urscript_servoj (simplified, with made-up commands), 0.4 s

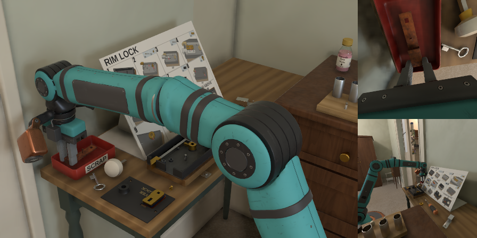R joints -26 24 76 0 80 -97, 812 371 41, 0 0 -100, -83 -55 0, 23. Base. Camera -200 497 725, 79 -35 -50, -40 -92 1
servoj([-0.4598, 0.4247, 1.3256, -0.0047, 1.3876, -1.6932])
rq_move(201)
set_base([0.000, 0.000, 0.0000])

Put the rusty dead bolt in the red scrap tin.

servoj([-0.4597, 0.4270, 1.3544, -0.0045, 1.3579, -1.6953])
rq_move(255)
